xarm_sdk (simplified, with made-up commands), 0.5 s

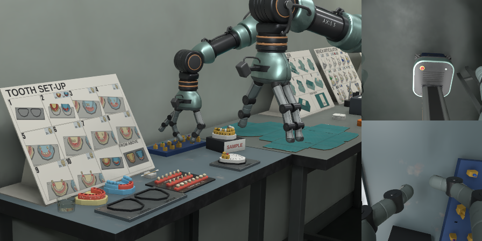R 316 -490 888, 0 1 -100, 43 -90 -1, 61, tips 0 -19 145, 12 17 145, -12 102 129. L 572 144 1061, 0 0 -100, 0 -100 0, 126, tips 0 75 145, 12 -74 147, -12 -74 147. Base. Camera 1363 995 1293, -56 -81 -19, -83 56 2
right.set_servo_cartesian([315.6, -490.0, 887.9, -179.6, 0.1, 25.4])
right.set_gripper_position(410)
right.move_thumb(0.0, -18.6, 145.1)
right.move_index(11.5, 16.6, 145.3)
right.move_middle(-11.5, 102.1, 129.2)
left.set_servo_cartesian([572.4, 144.2, 1060.7, -179.9, 0.1, 0.0])
left.set_gripper_position(850)
left.move_thumb(0.0, 75.1, 145.4)
left.move_index(11.5, -74.1, 146.5)
left.move_middle(-11.5, -74.1, 146.5)
base.move(0.0, 0.0, 0.0)

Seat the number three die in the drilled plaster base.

right.set_servo_cartesian([345.2, -553.8, 878.7, -180.1, 0.0, -10.5])
right.move_thumb(0.0, -18.1, 145.2)
right.move_index(11.5, 16.9, 145.4)
right.move_middle(-11.5, 102.0, 129.3)
left.set_servo_cartesian([572.5, 144.0, 1060.5, -180.0, 0.1, 0.0])
